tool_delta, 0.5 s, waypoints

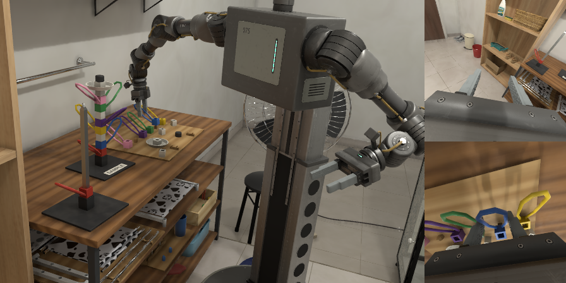R -299 623 2006, 12 99 -4, 31 0 95, 48. L 298 419 907, -89 33 -32, -33 0 94, 60. Base. Camera 703, 3 35 94, 100 -8 0

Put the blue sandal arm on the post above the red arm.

R396336458468517526490 L499499500500500500500 B500500500
